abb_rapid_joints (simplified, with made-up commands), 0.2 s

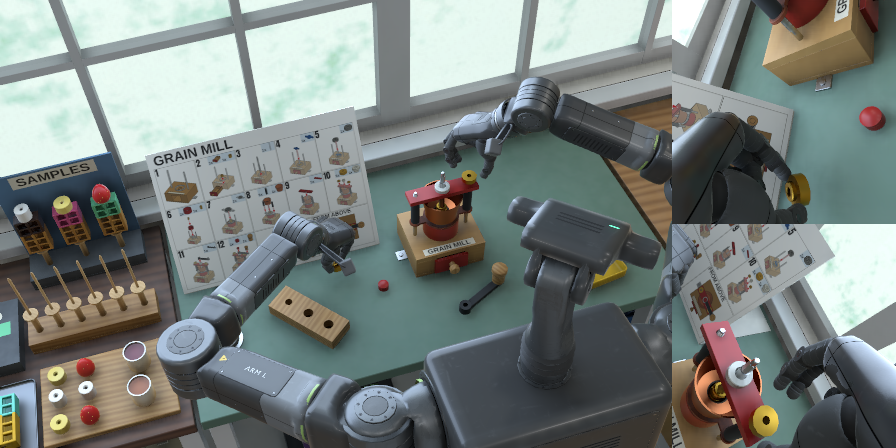R joints 93 40 -72 96 79 -72 18, 550 -114 225, 0 0 -100, 79 61 0, 46, tips 15 17 125, 23 78 125, 6 78 125, -10 40 65, -21 39 59. L joints 80 48 -86 97 76 -47 -5, 542 162 51, 10 8 -99, -59 80 0, 13, tips 15 -28 124, 15 -66 125, 6 -44 66, -10 -41 59, -22 -41 53. Torso joints 256. Base. Camera -461 348 1387, 63 -12 -77, -27 -96 -7
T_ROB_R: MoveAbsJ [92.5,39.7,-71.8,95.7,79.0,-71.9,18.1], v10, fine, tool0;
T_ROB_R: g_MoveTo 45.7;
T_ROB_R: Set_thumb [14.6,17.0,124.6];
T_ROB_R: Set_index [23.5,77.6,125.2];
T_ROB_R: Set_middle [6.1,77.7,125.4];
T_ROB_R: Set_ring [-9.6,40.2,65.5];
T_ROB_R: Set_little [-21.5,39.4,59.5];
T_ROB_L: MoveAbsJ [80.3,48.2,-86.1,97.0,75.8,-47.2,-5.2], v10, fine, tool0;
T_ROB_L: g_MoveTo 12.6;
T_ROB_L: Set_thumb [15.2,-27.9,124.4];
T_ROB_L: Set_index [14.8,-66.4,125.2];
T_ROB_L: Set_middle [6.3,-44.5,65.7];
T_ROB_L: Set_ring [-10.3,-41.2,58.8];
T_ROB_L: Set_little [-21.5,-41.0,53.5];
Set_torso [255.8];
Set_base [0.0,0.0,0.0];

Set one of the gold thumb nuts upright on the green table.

T_ROB_R: g_MoveTo 45.4;
T_ROB_R: Set_thumb [14.7,17.1,124.5];
T_ROB_R: Set_index [23.5,77.9,125.2];
T_ROB_R: Set_ring [-9.5,40.2,65.5];
T_ROB_R: Set_little [-21.3,39.5,59.5];
T_ROB_L: MoveAbsJ [79.2,48.4,-84.0,93.7,85.1,-48.7,-6.0], v80, fine, tool0;
T_ROB_L: g_MoveTo 0.0;
T_ROB_L: Set_thumb [15.7,-33.4,123.2];
T_ROB_L: Set_index [16.2,-60.8,123.9];
T_ROB_L: Set_middle [6.3,-44.6,65.8];
T_ROB_L: Set_ring [-10.5,-41.4,58.4];
T_ROB_L: Set_little [-21.1,-41.0,53.6];
Set_base [0.2,-0.1,0.0];
